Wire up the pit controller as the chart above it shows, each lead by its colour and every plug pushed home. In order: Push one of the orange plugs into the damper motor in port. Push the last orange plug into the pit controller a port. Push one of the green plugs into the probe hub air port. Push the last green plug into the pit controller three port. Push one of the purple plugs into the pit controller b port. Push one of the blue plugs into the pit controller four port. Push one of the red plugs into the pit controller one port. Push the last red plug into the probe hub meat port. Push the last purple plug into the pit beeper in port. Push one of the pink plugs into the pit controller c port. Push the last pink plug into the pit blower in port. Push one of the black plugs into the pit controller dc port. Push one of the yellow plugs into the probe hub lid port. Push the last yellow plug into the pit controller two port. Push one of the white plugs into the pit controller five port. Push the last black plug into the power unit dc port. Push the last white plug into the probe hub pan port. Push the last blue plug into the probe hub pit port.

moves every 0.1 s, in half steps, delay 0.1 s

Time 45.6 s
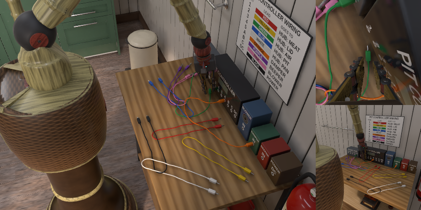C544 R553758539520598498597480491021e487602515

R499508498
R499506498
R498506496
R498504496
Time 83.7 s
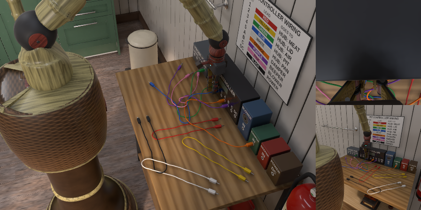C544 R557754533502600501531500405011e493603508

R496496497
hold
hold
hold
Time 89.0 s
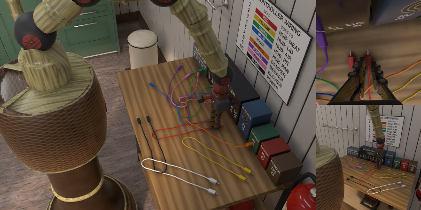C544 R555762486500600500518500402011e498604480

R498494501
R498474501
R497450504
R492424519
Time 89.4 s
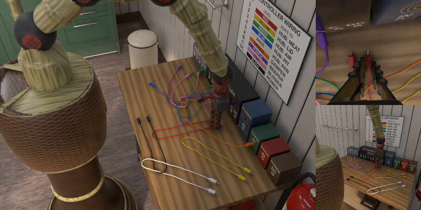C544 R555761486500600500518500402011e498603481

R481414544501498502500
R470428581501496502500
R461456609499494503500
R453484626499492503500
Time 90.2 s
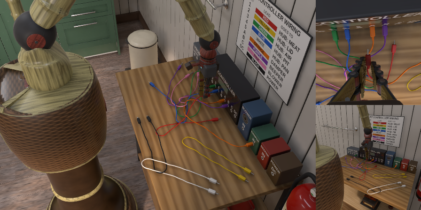C544 R543744520501600499524499403011e487588501

R460500625503494501500
R476512618503494501500
R499524605
R523532573
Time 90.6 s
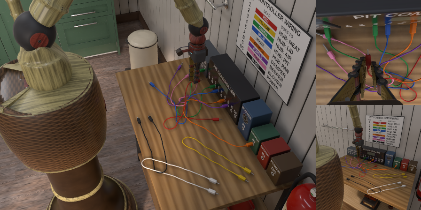C544 R535745545500600499529499404011e482590516

R538536542502500499500
R538528515
R525518506
R513504500
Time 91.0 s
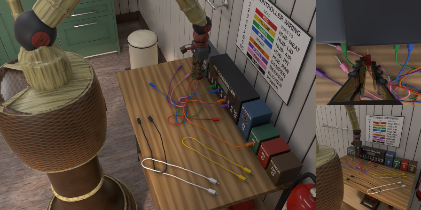C544 R541753556499600499529499404011e485601523

hold
hold
hold
hold
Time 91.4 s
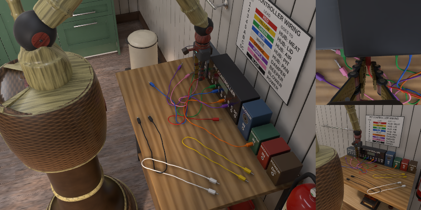C544 R543754556500600500529500404011e486602523

hold
hold
R500494496
hold
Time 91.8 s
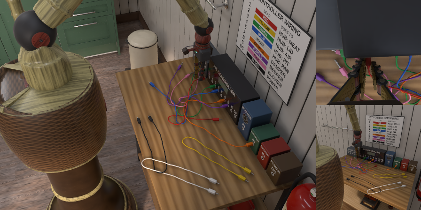C544 R543754556500600500529500404011e486602523

hold
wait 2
R502498499500498500500
R506498499
R509498500
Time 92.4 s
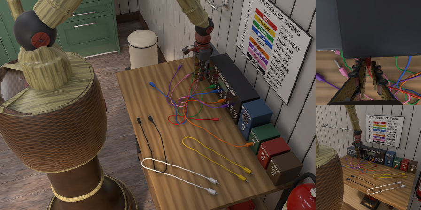C544 R544754556500600500529500404011e486602523

R512496501
R510496502
R510496502
R509496500
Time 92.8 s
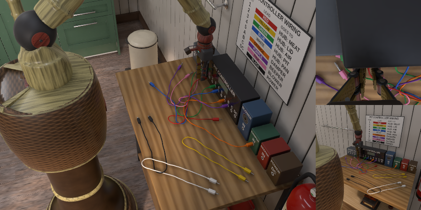C544 R546754557500600500530500405011e487604523

R512496501
R512496501
R514496502
R514496502
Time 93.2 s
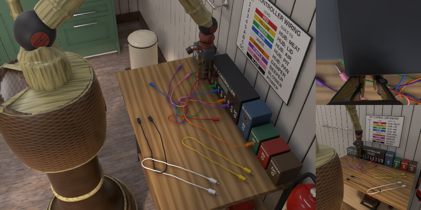C544 R548754557500600500530500405011e488605523

R517496503
R520496504501500497500
R522496505
R520496504
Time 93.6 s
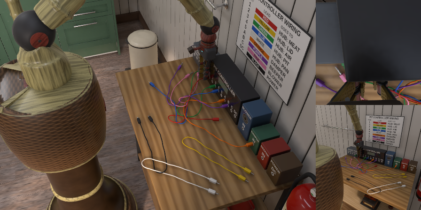C544 R549754558499600499530500405011e488607523

R525496506
R499498498500500500500
R499496498503500496500
hold
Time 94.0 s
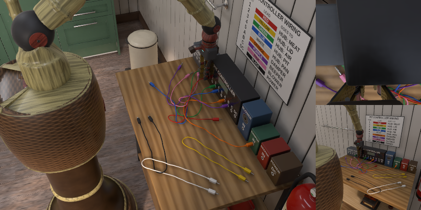C544 R549754558497600499531500405011e489609523

R501496497
hold
hold
R498494496500502496500
R496494495
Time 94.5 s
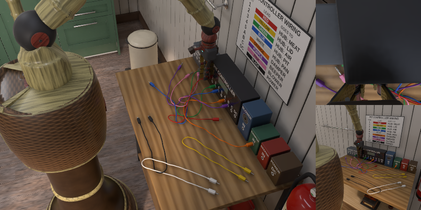C544 R549754558499600500531500405011e488607522

hold
R496494495
hold
hold
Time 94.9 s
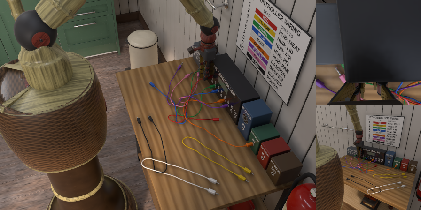C544 R549754558500600500531500405011e488606523

R496494497500500500500
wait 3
R496496497500500500514
R496496497500500500510
hold
hold
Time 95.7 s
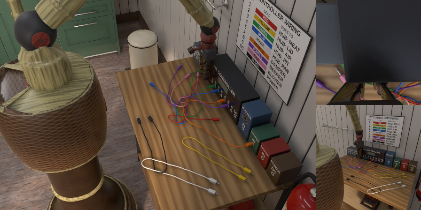C544 R549754558500600500531500405011e488606523

hold
hold
hold
hold
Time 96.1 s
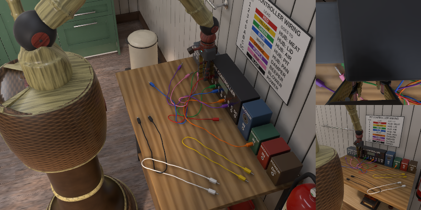C544 R549754558500600500531500405021e488606523

R496488495
R484468494
R463452491502496499506
R428448492502484499500
R401460492500466500500
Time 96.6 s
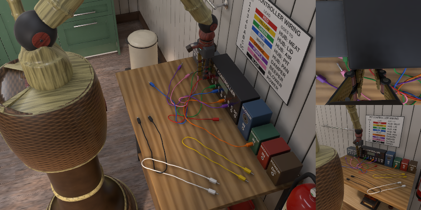C544 R546750557500600500532500405021e486600522

R395476494498442501500
R405490496498426501500
R419498496499418503500
R428498497501416502500
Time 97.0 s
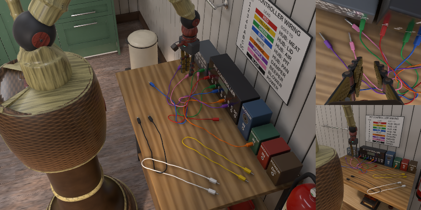C544 R526744556501600500562499422027e477588523

R431496495501414502500
R431496495500414500500
R431496495498416501500
R429496496498416501500
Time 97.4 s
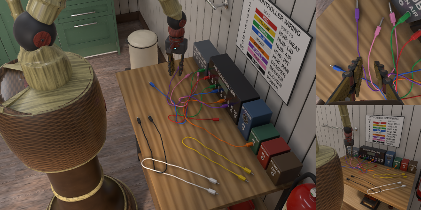C544 R513745556501600500595500470027e471583525

R428498497499416503500
R428502497501418502500
R423510497501422502500
R427520495500432500500
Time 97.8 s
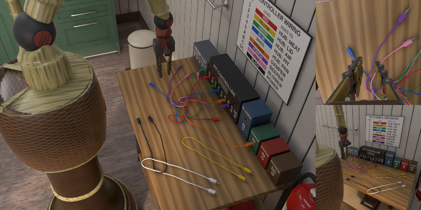C544 R498745556500600500596500527027e465580527

R441536497500448500500
R461544496500468500500
R480540496501486502500
R494526496
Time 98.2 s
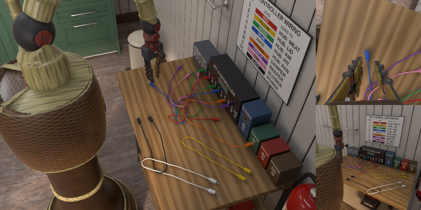C544 R486752555501600499579500561027e462584532

R499510498
hold
hold
hold
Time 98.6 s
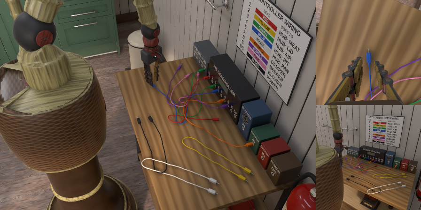C544 R486756555500600500578500563027e463587533

hold
R504510498500498500500
R505522497500496500500
R503526496500496500500
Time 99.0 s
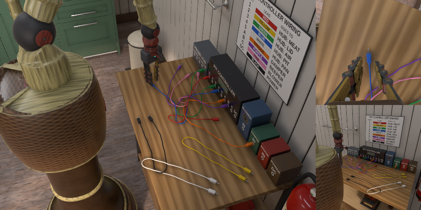C544 R486756555500600500578500563027e463587533

R501518497
R498512496
R498510496
hold
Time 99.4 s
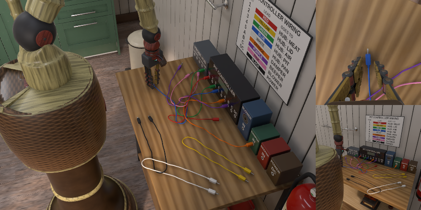C544 R487761555500600500577500564027e465592534

hold
hold
R499498498500500500472
hold
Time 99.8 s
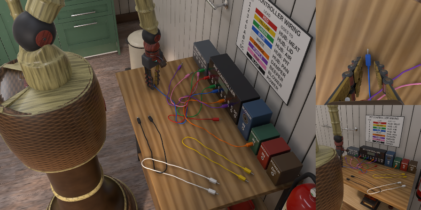C544 R487762555500600500577500564027e465593534

hold
hold
hold
hold
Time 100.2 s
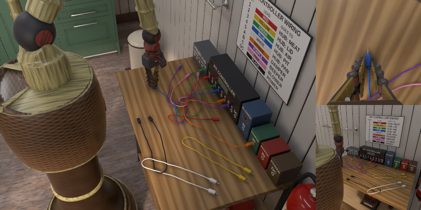C544 R487762555500600500577500564012e465593534

hold
hold
hold
hold
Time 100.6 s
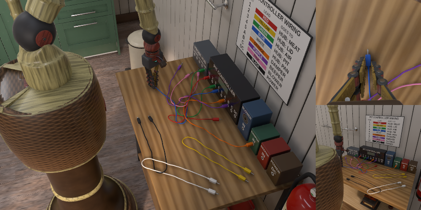C544 R487762555500600500577500564011e465593534

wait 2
R493494503
R486490513
R475488527
R465490539
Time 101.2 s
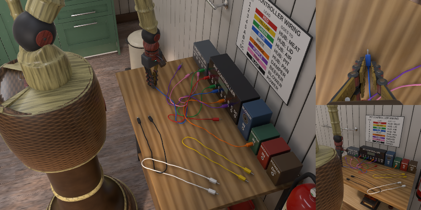C544 R486762556500600500577500564011e464592535

R459494544
R458496546
R460498546
R464500541
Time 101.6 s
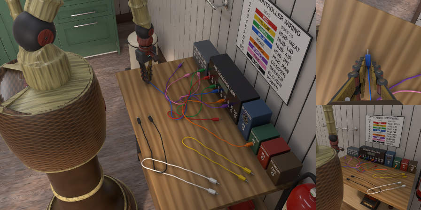C544 R478761565500600499577500564011e458592541

R472502529
R480502518
hold
R496496502
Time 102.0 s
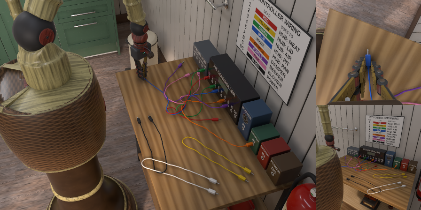C544 R472762572500600499577500564011e453593546

R499496498
R499496498502500499500
hold
hold
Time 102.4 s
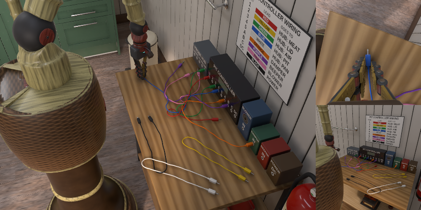C544 R472762572500600500577500564011e453593546

hold
R499496498500500500515
R499496498500500500510
hold
hold
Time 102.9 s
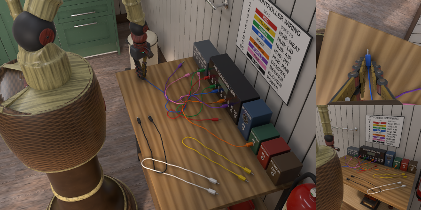C544 R472762572500600500577500564012e453593546

hold
hold
R498484496
R498462496
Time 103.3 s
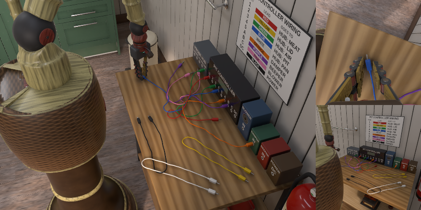C544 R472762572500600500577500564021e453593546

R508436489500506500506
R527416472500514500500
R553420448500530500500
R578444426500548500500
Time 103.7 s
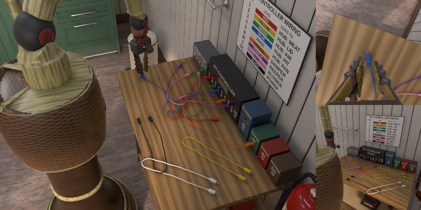C544 R474752570500600500579500561022e452584541

R591474408498564501500
R599492405498574501500
R596496408500582500500
R591498411499584498500
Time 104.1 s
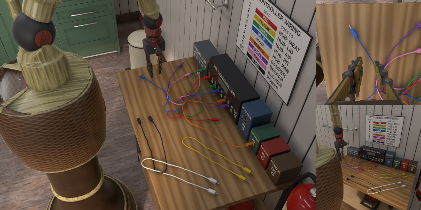C544 R492744554500600500597500525027e462578527

R586496415497586499500
R585496418497586499500
R585498418499586498500
R582500417499584498500
